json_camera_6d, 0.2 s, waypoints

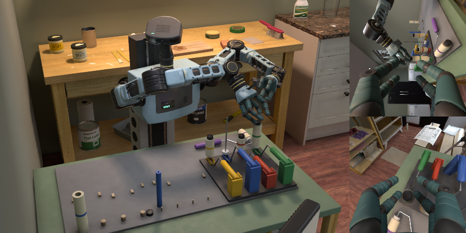R 333 1 1646, 53 83 -16, -71 33 -61, 35, tips 18 -26 131, 19 25 131, -19 20 133, -19 -21 134. L 391 -107 1864, -48 42 -77, 0 88 48, 34, tips 18 26 131, 19 -25 130, -19 -25 131, -19 25 131. Base. Camera 950, -1 -89 -46
{"right": {"position": [0.333, 0.001, 1.646], "rotation": [0.460, -0.438, -0.772, -0.715, 0.334, -0.615], "gripper": 0.035, "thumb": [0.018, -0.026, 0.131], "index": [0.019, 0.025, 0.131], "middle": [-0.019, 0.020, 0.133], "ring": [-0.019, -0.021, 0.134]}, "left": {"position": [0.391, -0.107, 1.864], "rotation": [-0.878, -0.224, 0.423, 0.005, 0.880, 0.476], "gripper": 0.034, "thumb": [0.018, 0.026, 0.131], "index": [0.019, -0.025, 0.130], "middle": [-0.019, -0.025, 0.131], "ring": [-0.019, 0.025, 0.131]}, "base": [0.000, 0.000, 0.000]}

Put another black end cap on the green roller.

{"right": {"position": [0.333, -0.004, 1.643], "rotation": [0.457, -0.445, -0.770, -0.719, 0.324, -0.615], "gripper": 0.036, "thumb": [0.018, -0.026, 0.130], "index": [0.019, 0.026, 0.131], "middle": [-0.019, 0.027, 0.131], "ring": [-0.019, -0.028, 0.132]}, "left": {"position": [0.390, -0.107, 1.864], "rotation": [-0.878, -0.224, 0.423, 0.005, 0.880, 0.476], "gripper": 0.035, "thumb": [0.018, 0.026, 0.131], "index": [0.019, -0.025, 0.130], "middle": [-0.019, -0.025, 0.131], "ring": [-0.019, 0.025, 0.131]}, "base": [0.000, 0.000, 0.001]}
